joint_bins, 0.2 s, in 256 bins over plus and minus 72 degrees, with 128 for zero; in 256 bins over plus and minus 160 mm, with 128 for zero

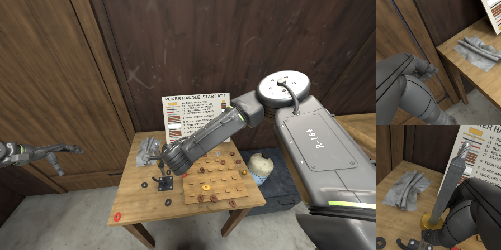R joints 110 19 -122 124 42 -64 145, 467 26 187, 12 40 -91, 97 -23 3, 15, tips 13 16 105, 13 50 105, 5 38 54, -8 36 48, -18 35 43. L joints 114 77 -125 94 119 -42 -7, 522 370 202, -9 -33 -94, -97 26 0, 81, tips 13 10 103, 18 -89 104, 3 -90 105, -11 -90 102, -24 -88 86. Torso joints 720. Base. Camera 138 -16 622, 76 -16 -62, -21 -98 0

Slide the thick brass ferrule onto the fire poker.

126 128 128 127 126 128 128 0 127 129 128 128 127 128 128 128 128 128 128 128 128 128 128 128 128 128 128 128 128 128 255 128 128 128 128 128 128 128 128 128 128 128 128 128 128 128 128 128 128 128
